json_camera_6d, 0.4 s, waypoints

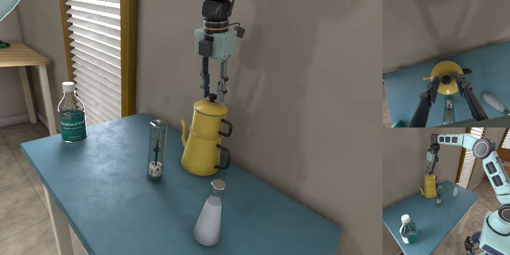R 67 -105 663, 2 79 61, 74 40 -55, 44. Base. Camera 468, 14 -88 -45
{"arm": {"position": [0.067, -0.105, 0.663], "rotation": [0.676, -0.463, 0.573, 0.736, 0.399, -0.546], "gripper": 0.044}, "base": [0.000, 0.000, 0.000]}

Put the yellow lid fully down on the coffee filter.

{"arm": {"position": [0.065, -0.149, 0.627], "rotation": [0.676, -0.462, 0.574, 0.736, 0.399, -0.547], "gripper": 0.073}, "base": [0.000, 0.000, 0.000]}
